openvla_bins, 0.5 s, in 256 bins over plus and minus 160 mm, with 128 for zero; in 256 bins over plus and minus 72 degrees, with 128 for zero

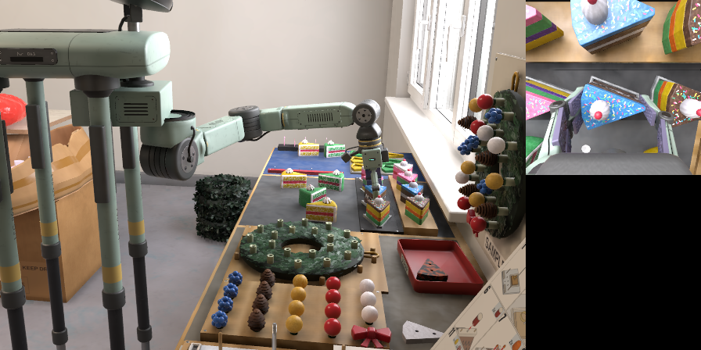R 331 59 1584, 17 95 26, -14 29 -95, 83. Base. Camera 553, 1 -96 -29

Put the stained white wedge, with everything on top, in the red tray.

131 93 117 128 128 128 164 128 128 128
